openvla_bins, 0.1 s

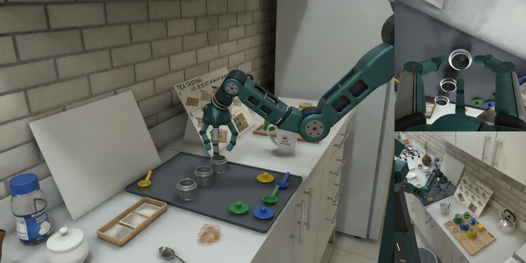R 70 59 1175, 4 94 34, 77 19 -61, 62, tips 0 -40 153, 34 20 153, -34 20 152. Base. Camera 539, -5 -94 -34

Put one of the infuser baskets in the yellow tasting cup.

129 134 131 128 128 128 108 128 128 128 128 128 128 128 128 128 128 128 128
